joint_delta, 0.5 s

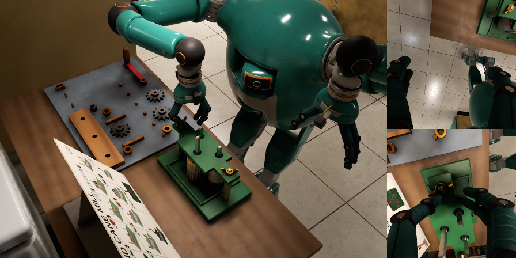R joints 109 42 -64 110 97 -98 -70, 402 -15 171, 0 0 -100, -95 31 0, 34, tips 0 -24 145, 12 27 147, -12 27 147. L joints -2 114 55 118 -55 104 -42, 323 333 306, 0 0 -100, 0 -100 0, 126, tips 0 75 145, 12 -74 147, -12 -74 147. Torso joints 425. Base. Camera 927 521 928, -49 -48 -73, -72 70 2

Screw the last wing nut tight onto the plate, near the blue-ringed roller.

R480553516572511500517506t500494501i500499500m500499500 B500500500
